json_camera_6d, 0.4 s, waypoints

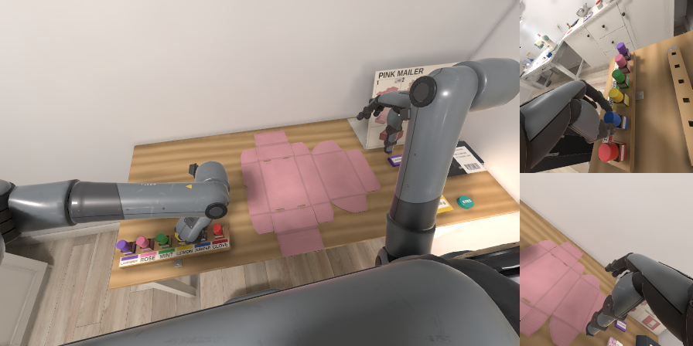R 290 -105 541, 0 55 83, -21 -81 54, 96, tips 17 -13 122, 29 106 123, 6 107 125, -18 107 121. L -179 172 633, 7 50 86, 69 -65 32, 9, tips 16 -30 123, 25 -65 125, 6 -45 63, -14 -43 56. Base. Camera 711, 0 -56 -83
{"right": {"position": [0.290, -0.105, 0.541], "rotation": [-0.977, 0.177, -0.117, -0.213, -0.813, 0.542], "gripper": 0.096, "thumb": [0.017, -0.013, 0.122], "index": [0.029, 0.106, 0.123], "middle": [0.006, 0.107, 0.125], "ring": [-0.018, 0.107, 0.121]}, "left": {"position": [-0.179, 0.172, 0.633], "rotation": [-0.720, -0.573, 0.391, 0.690, -0.649, 0.319], "gripper": 0.009, "thumb": [0.016, -0.030, 0.123], "index": [0.025, -0.065, 0.125], "middle": [0.006, -0.045, 0.063], "ring": [-0.014, -0.043, 0.056]}, "base": [0.000, 0.000, 0.000]}

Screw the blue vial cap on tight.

{"right": {"position": [0.290, -0.105, 0.541], "rotation": [-0.977, 0.177, -0.118, -0.213, -0.813, 0.542], "gripper": 0.096, "thumb": [0.017, -0.013, 0.122], "index": [0.029, 0.106, 0.124], "middle": [0.006, 0.107, 0.125], "ring": [-0.018, 0.107, 0.121]}, "left": {"position": [-0.181, 0.174, 0.632], "rotation": [-0.406, -0.756, 0.514, 0.910, -0.389, 0.147], "gripper": 0.000, "thumb": [0.016, -0.029, 0.123], "index": [0.025, -0.066, 0.125], "middle": [0.006, -0.045, 0.064], "ring": [-0.013, -0.043, 0.056]}, "base": [0.000, 0.000, 0.000]}
